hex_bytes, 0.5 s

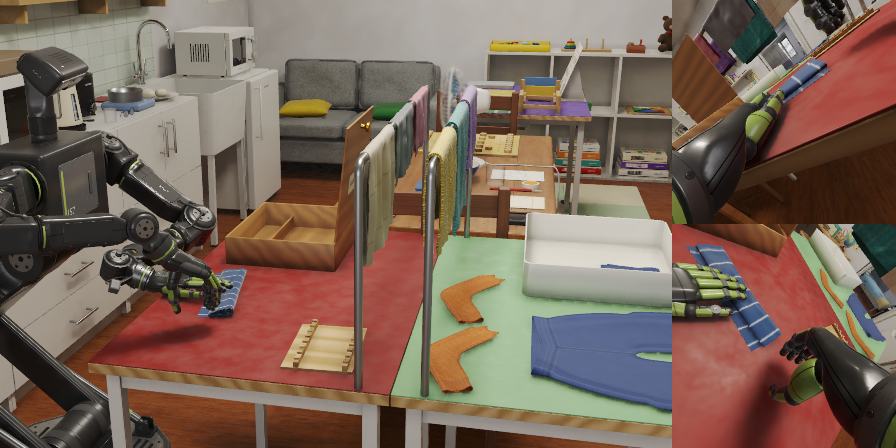R -307 693 1633, 0 100 0, 89 0 46, 50, tips 15 14 125, 21 79 126, 4 80 125, -12 80 122, -27 82 109. L -335 797 1815, 52 85 -6, -85 52 5, 30, tips 55 -104 74, 27 -143 97, 4 -154 102, -18 -145 98, -39 -123 85. Base. Camera 1527, 0 30 95, 100 1 0

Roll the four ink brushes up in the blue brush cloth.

80080080080080080079C8008008008008008008008008008008008008008008007E97207447E4830856B548008008008008008007F97E07D9800800800800800800800800800
